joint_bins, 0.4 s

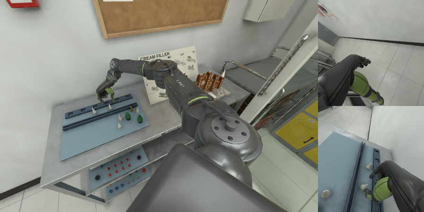R joints 84 39 -95 45 127 -60 -51, 622 -283 80, -12 10 -99, 66 75 -1, 20, tips 15 22 124, 15 72 126, 6 43 74, -10 40 66, -21 39 60. L joints -23 61 70 134 67 -113 37, 270 483 255, 0 0 -100, -85 -53 -1, 96, tips 15 12 123, 21 -106 124, 4 -106 125, -13 -107 122, -28 -104 102. Torso joints 444. Base. Head -52 46. Camera 70 -64 566, 43 -55 -72, -79 -61 0

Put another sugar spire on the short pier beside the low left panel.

126 127 129 126 128 129 126 52 128 128 128 128 128 128 128 128 128 128 128 128 128 128 128 128 128 128 128 128 128 128 255 128 128 128 128 128 128 128 128 128 128 128 128 128 128 128 128 128 128 128 128 128
